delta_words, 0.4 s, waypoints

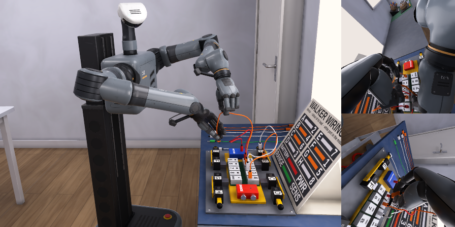R 162 472 1162, 59 76 -29, 29 13 95, 0, tips 15 42 122, 25 61 125, 6 55 123, -13 54 120. L 190 373 1152, 0 100 0, -29 1 96, 7, tips 17 -30 107, 25 -63 109, 6 -44 75, -13 -40 66. Base. Camera 623, -1 30 95, 100 5 0

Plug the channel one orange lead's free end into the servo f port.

R left 1 down 2 away 7 tipaway 6 cw 2 tipleft 1t508525488i498476489m500495498r500500500 L right 2 down 1 away 7 tipaway 0 open 1t500500500i500500500m500500500r500500500 B500500500
